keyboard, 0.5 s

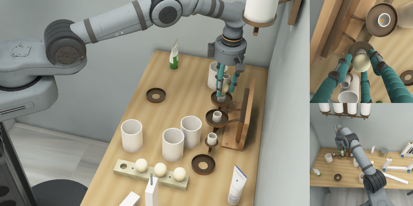R 237 889 987, -1 100 -1, -56 -1 -83, 46. Camera 1010, 0 70 72, 100 0 0

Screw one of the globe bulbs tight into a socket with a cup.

> x12
